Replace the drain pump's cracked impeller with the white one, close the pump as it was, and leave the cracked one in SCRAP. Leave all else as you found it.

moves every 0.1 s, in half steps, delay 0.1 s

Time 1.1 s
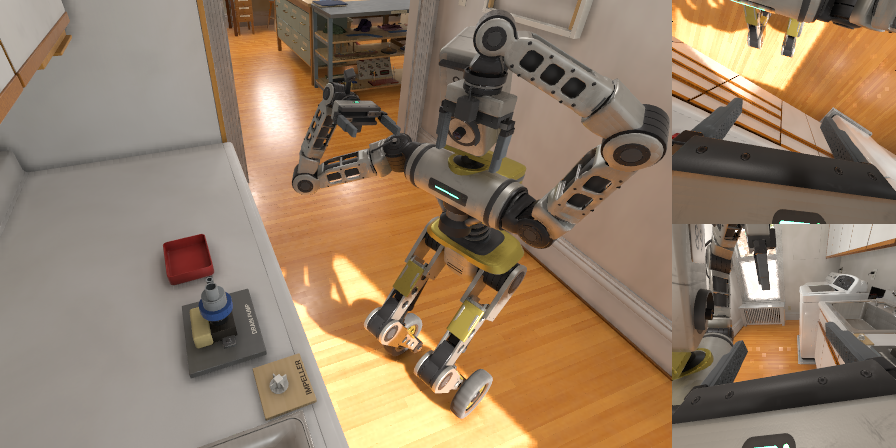C538 R525598462542507410411484457110e479662518 L563590416500600500564500423110e623570398

hold
R500496500 L500496500
R500486500e500486500 L500486500e500486500
R500472500e500472500 L500472500e500470500
R500458500e500458500 L500460500e500460500
R500450500e497448500 L500450500e497456503
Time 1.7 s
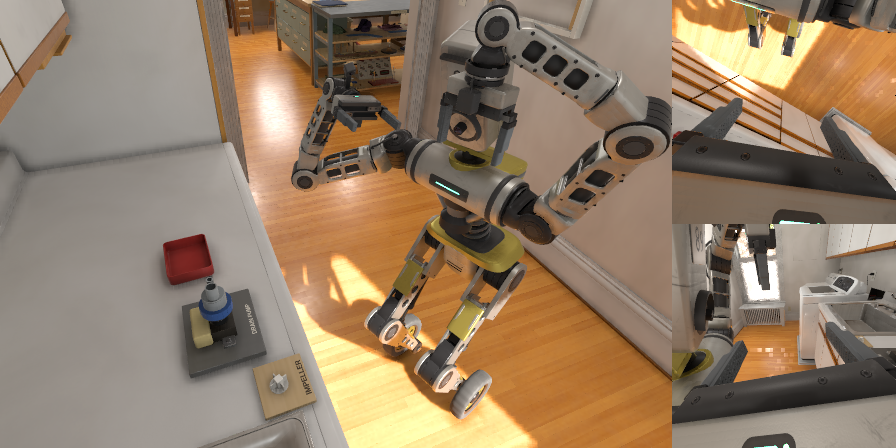C538 R525593462542507410411484457110e479659518 L563585416500600500564500423110e623567398

R500450500e497450500 L500450500e497456503
R500454500e499454501 L500454500e500456506
R500458500e500458500 L500458500e501458504
R500460500e500460500 L500460500e500460500
R500462500e501462499 L500462500e500460497
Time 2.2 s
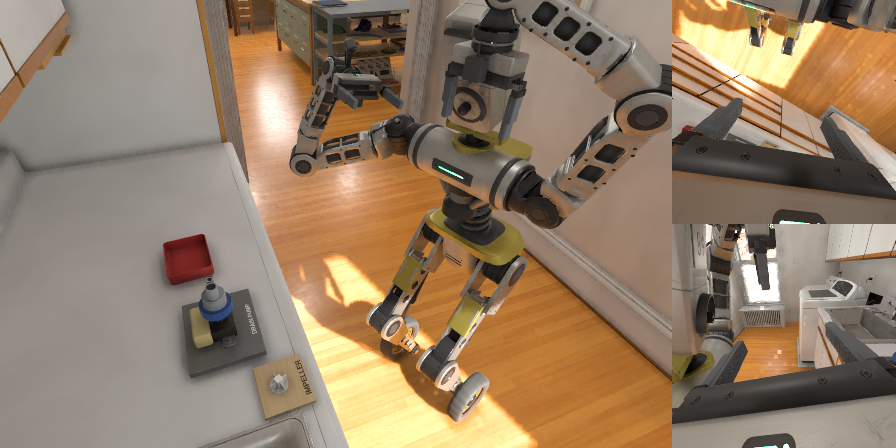C538 R525580462542507410411484457110e478646518 L563572416500600500563500423110e623555399

R500462500e500462500 L500460500e500460497
R500460500e500462500 L500460500e500460497
R500458500e500458500 L500460500e500460500
R500460500e500460500 L500460500e500460500
R500468500e503470500 L500468500e503462494
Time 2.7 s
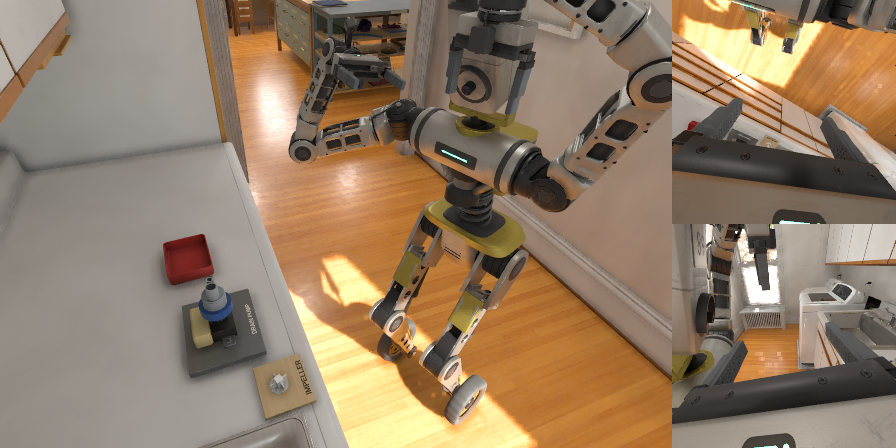C538 R525569462542507410411484457110e478635518 L563561416500600500564500423110e623544398

R500482500e506484500 L500482500e504472493
hold
R500500500
hold
hold
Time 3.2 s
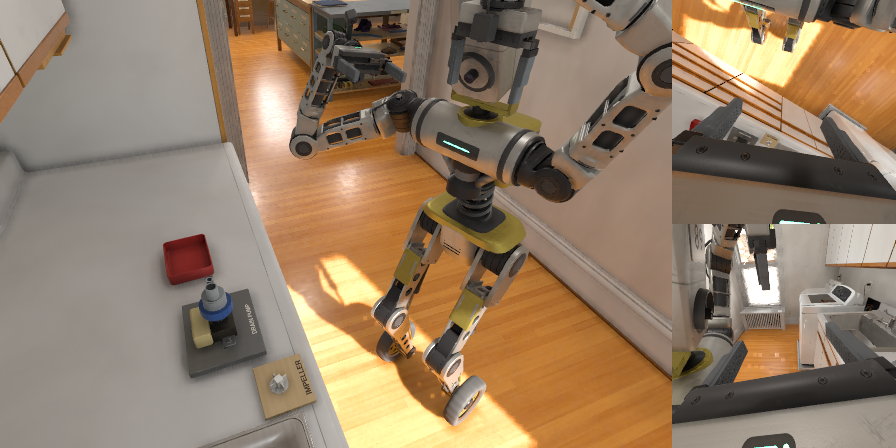C538 R525566462542507410411484457110e479631518 L563558416500600500564500423110e623538397

hold
B506500498
B518500494
B532500490
B544499487
B553499484
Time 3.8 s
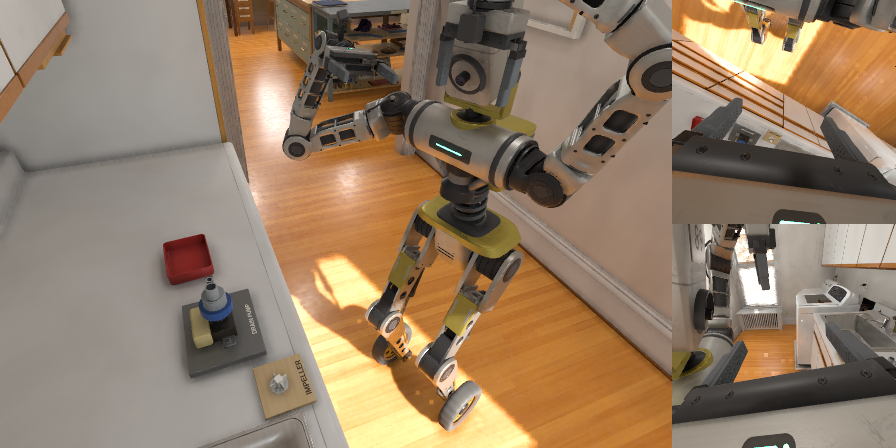C538 R518566458540507409410483459110e474630515 L554558411500600500562500421110e616538393

B559499482
B561499481
B560499481
B555499482
B548499485
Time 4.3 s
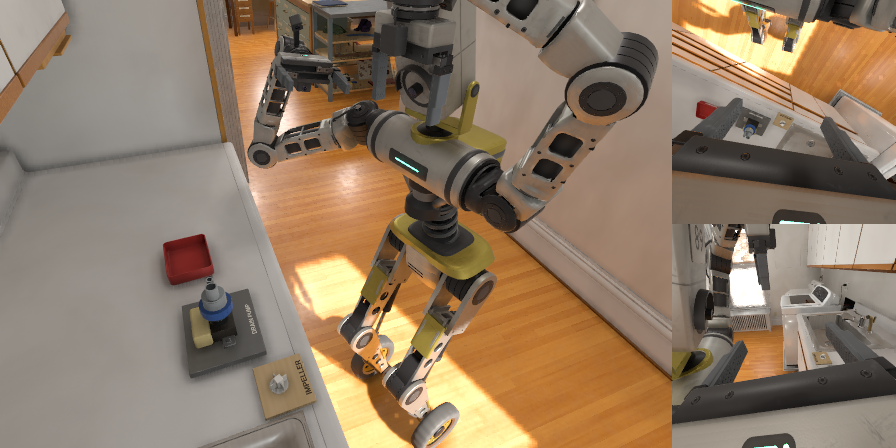C538 R491566444534507406408484466110e452630504 L524558394500600500556500417110e585538372

B537500489
B525500492
B511500496
hold
hold
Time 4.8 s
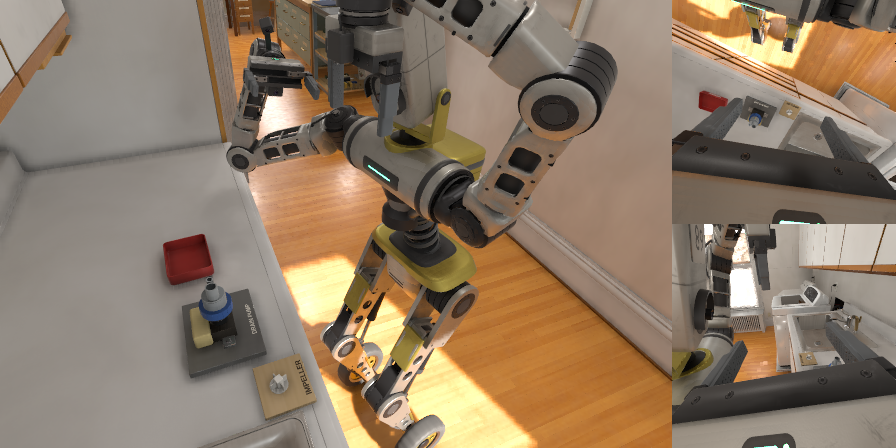C538 R478566438531507405407484468110e439630499 L509558387500600500554500416110e567538361

hold
hold
hold
hold
E500501
E496514
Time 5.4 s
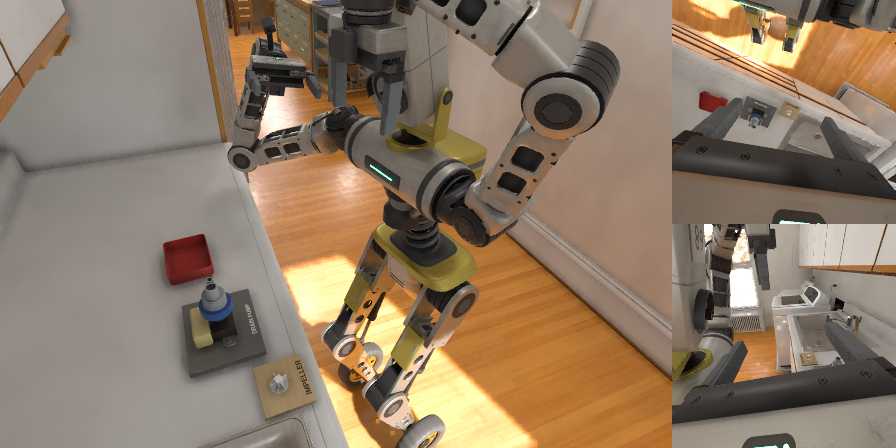C538 R479566438531507405407484468110e439630499 L510558388500600500554500416110e568538362

E490539
E484565
E481575
E485562
hold
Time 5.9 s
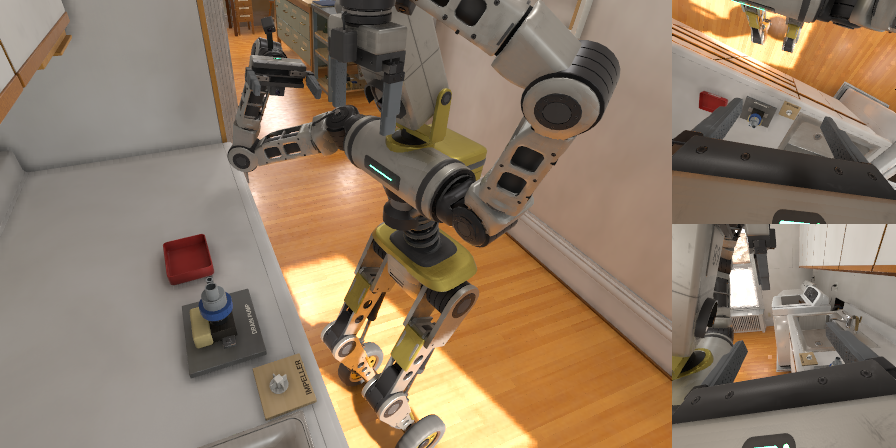C538 R478566438531507405407484468110e439630499 L510558388500600500554500416110e568538362

hold
hold
hold
hold
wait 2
L471530494500506500497e474512477
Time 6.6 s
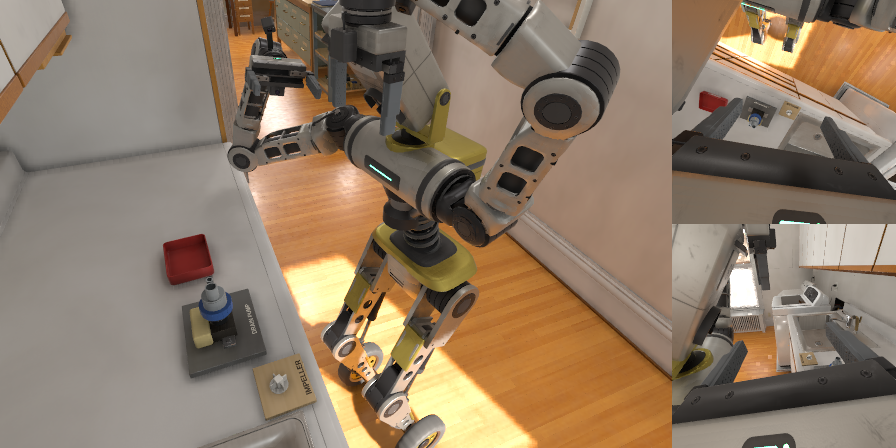C538 R478566438531507405407484468110e439630499 L510558388500600500554500416110e568538362

L442560487500512500493e454520464
L428574483500514500500e453520470
L431572485500514500500e456516480
L435570487500516500500e454516483
L431570485500516500500e450518485
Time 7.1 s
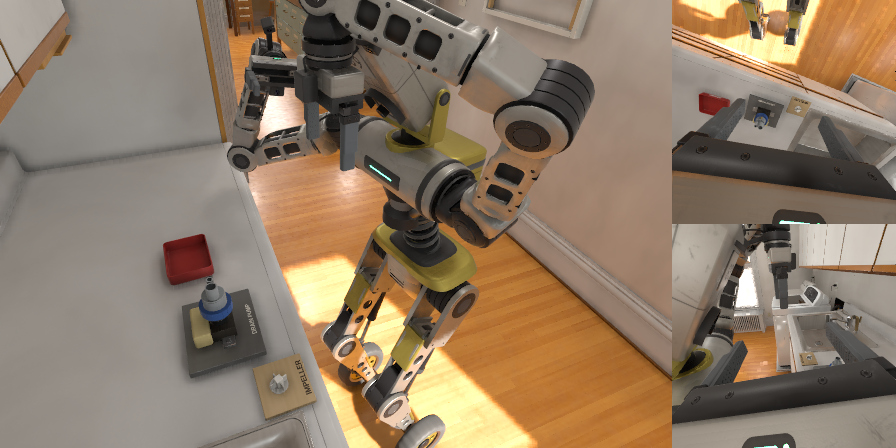C538 R478566438531507405407484468110e439630499 L496572385500600500545500411103e557542355

L430570484500514500500e449522487
L431570485499512502495e449524491
L433570486499510502500e449524494
L434570485500510500494e447526495
L432572484502510501500e446530497
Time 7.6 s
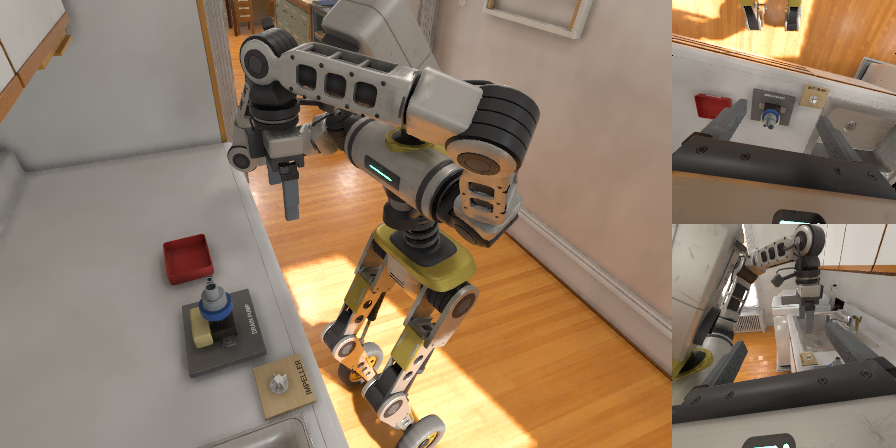C538 R478566438531507405407484468110e439630499 L478591381500600500533500406098e543548353

L431570485501512503500
L431568485499512502500
L429566486500510500490
L422558484500510500500
L419544482499508502500
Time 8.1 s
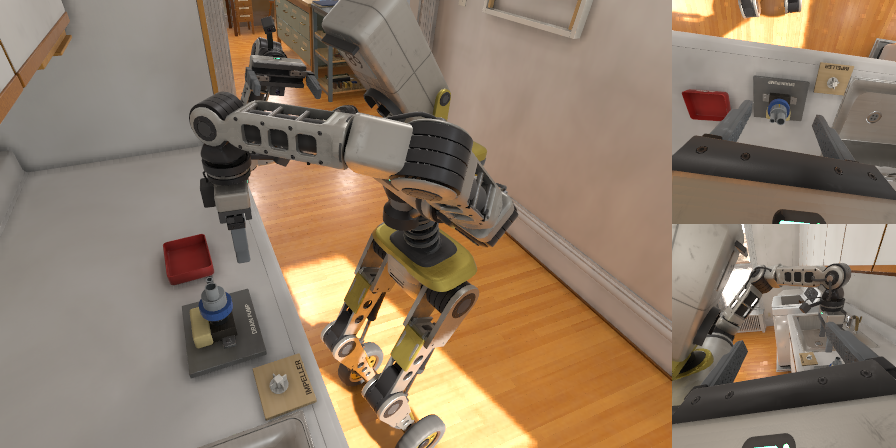C538 R478566438531507405407484468110e439630499 L459611377500600500523500403085e527558353

L440526486499506502500
L467512493
L486502496e491502511
L494500499
hold
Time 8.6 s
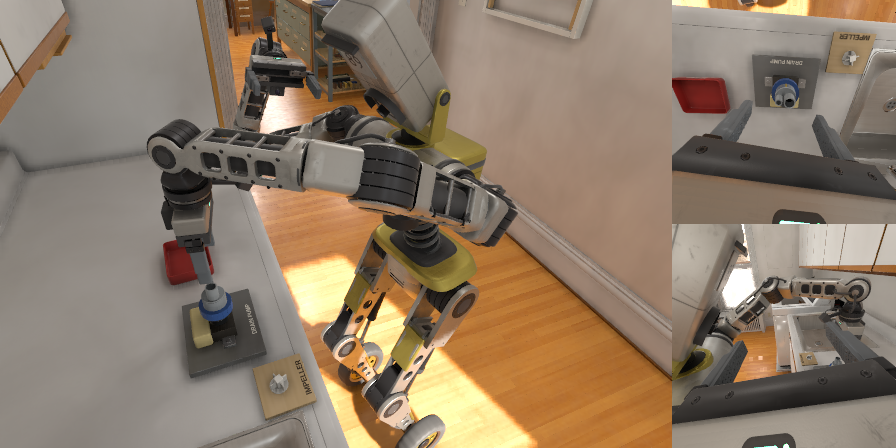C538 R478566438531507405407484468110e439630499 L445618374500600500519500402085e515565358

hold
L500500500
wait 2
L498540496
L497578493500502500494
L497590493
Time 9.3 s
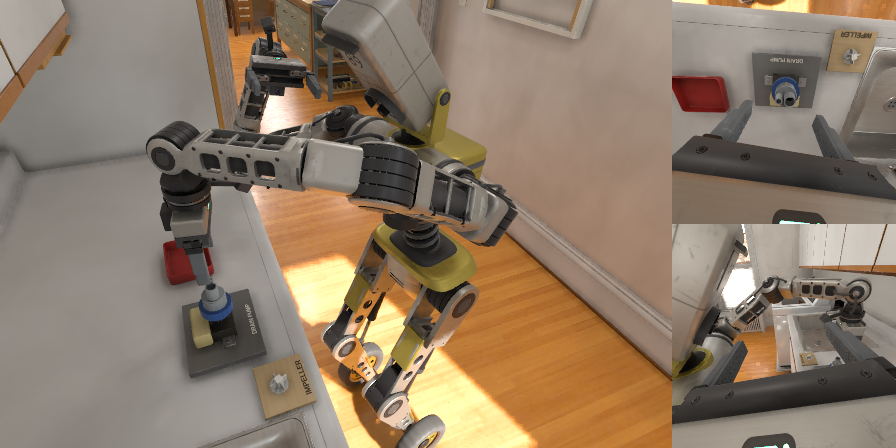C538 R479566438531507405407484468110e439630499 L445620374500600500519500402085e515566357

L500582496500500500492e492524486
L500578500e492524490
L500572500e491526492
L500554500
L500532500
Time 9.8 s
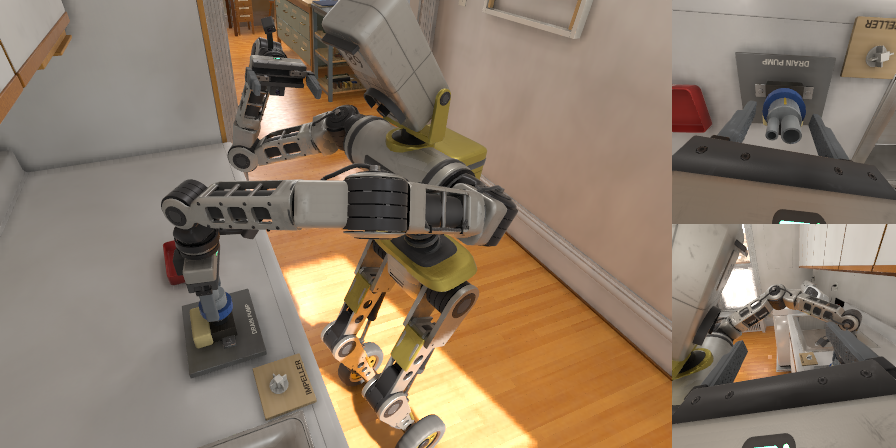C538 R478566438531507405407484468110e439630499 L444643373500600500518500402074e512574354

L500512500
hold
L500500500
L500500500500500500460
L500500500500500500460
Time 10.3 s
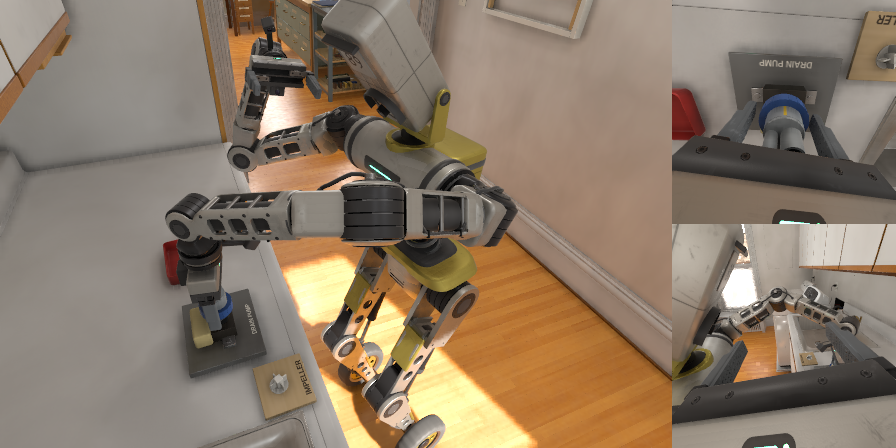C538 R478566438531507405407484468110e439630499 L444647373500600500518500402074e512576353

L500500500500500500460
L500500500500500500490
L500500500500500500490
L500500500500500500490
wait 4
L500500500500478500500
L500500500500452500500
L500500500500424500500
